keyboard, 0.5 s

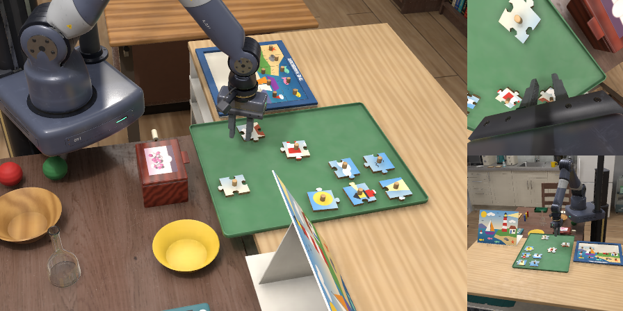R 49 937 1139, 0 100 1, -97 0 25, 30. Base. Camera 1011, 2 66 75, 100 -3 0

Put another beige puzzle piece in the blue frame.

> a10 f18 s102 q1
